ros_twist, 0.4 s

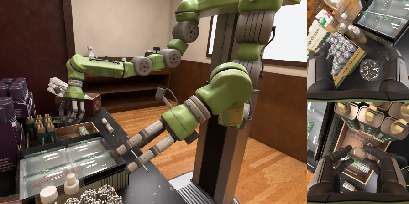R 704 -178 107, 23 29 -93, 50 -86 -14, 24, tips 19 -21 146, 18 20 145, -18 21 146, -18 -19 145. L 610 317 208, 72 -28 -64, -64 -64 -43, 126, tips 18 74 147, 18 -74 147, -18 -74 147, -18 74 147. Camera 760 623 441, -49 -82 -31, -86 50 5

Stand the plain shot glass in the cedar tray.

right_twist: {linear: {x: 0.014, y: 0.016, z: -0.058}, angular: {x: 0.00, y: 0.00, z: 0.00}}
right_gripper: {position: 0.009}
right_thumb: {thumb_x: 0.000, thumb_y: 0.000, thumb_z: 0.000}
right_index: {index_x: 0.000, index_y: 0.000, index_z: 0.000}
right_middle: {middle_x: 0.000, middle_y: 0.000, middle_z: 0.000}
right_ring: {ring_x: 0.000, ring_y: 0.000, ring_z: 0.000}
left_twist: {linear: {x: 0.000, y: 0.000, z: 0.000}, angular: {x: 0.00, y: 0.00, z: 0.00}}
left_gripper: {position: 0.126}
left_thumb: {thumb_x: 0.000, thumb_y: 0.000, thumb_z: 0.000}
left_index: {index_x: 0.000, index_y: 0.000, index_z: 0.000}
left_middle: {middle_x: 0.000, middle_y: 0.000, middle_z: 0.000}
left_ring: {ring_x: 0.000, ring_y: 0.000, ring_z: 0.000}
